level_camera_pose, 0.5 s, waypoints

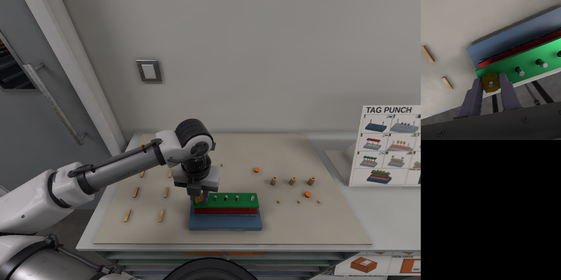R -32 460 263, 1 100 -1, 99 -1 -16, 27. Base. Head 0 42. Camera 1454, 0 67 74, 100 0 0
R492615316501600499599499484027 B500500500 E500500

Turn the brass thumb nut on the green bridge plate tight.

R492615316501600499599499488040
